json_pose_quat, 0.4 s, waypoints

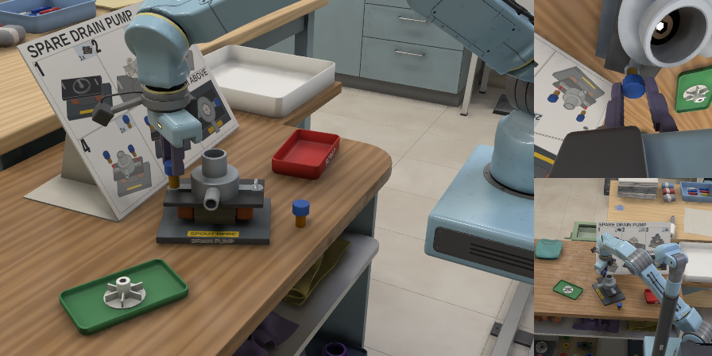R 527 423 107, 1 -1 -100, -86 51 -2, 25. Camera -48 1151 547, 43 -78 -46, -87 -49 1
{"arm": {"position": [0.527, 0.423, 0.107], "rotation": [0.003, -0.496, 0.868, -0.010], "gripper": 0.025}}

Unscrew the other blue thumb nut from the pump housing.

{"arm": {"position": [0.527, 0.432, 0.106], "rotation": [0.002, -0.782, 0.623, -0.007], "gripper": 0.000}}
